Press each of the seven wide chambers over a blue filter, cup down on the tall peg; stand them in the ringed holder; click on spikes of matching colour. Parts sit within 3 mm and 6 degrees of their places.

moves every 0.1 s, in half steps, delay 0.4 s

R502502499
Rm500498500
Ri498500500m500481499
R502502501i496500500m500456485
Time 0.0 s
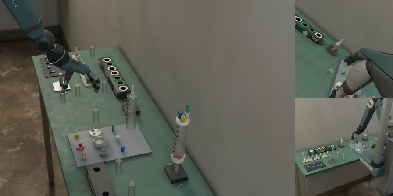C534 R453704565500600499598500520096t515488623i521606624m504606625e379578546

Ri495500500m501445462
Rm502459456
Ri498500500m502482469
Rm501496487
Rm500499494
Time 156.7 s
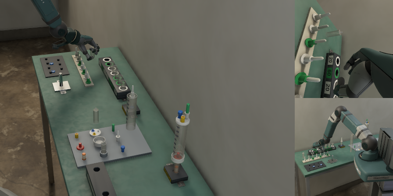C534 R454725665554583485537492592014t517526607i517567608m506543574e381606620

R397526526506506528500
R397528526505504526500
R397534526504504522500
R411536525503502518500
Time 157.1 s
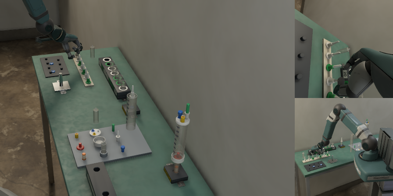C534 R432728670536593489544493590014t517526607i517567608m506543574e375601624

R431534519500500515500
R454526515
hold
R493504504501500502500
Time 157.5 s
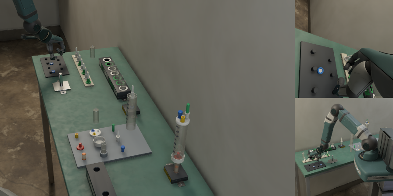C534 R410734675520598492548498588014t517526607i517567608m506543574e369600630

hold
hold
R504516499
R508530498
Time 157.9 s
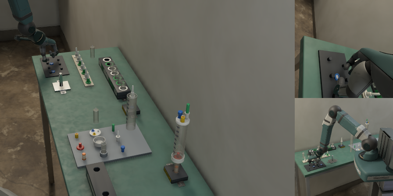C534 R402738677515598492547500588014t517526607i517567608m506543574e366602634

R508534498
R504526499500500500500
R500516500
hold
hold
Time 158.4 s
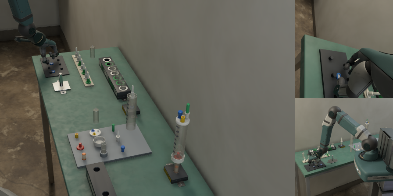C534 R402741677515599492548500588014t517526607i517567608m506543574e367604635

Rt500505499i500495500
hold
R502502499i501495500
Ri501495500
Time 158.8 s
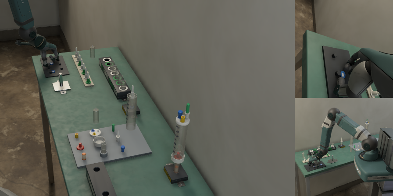C534 R403744677515598492548500588014t517526607i517566608m506543574e368607636

Rt500502500i500495500
Rt500502501i500495500
Rt501500500i500499499
Rt501502498i501497497m500500498
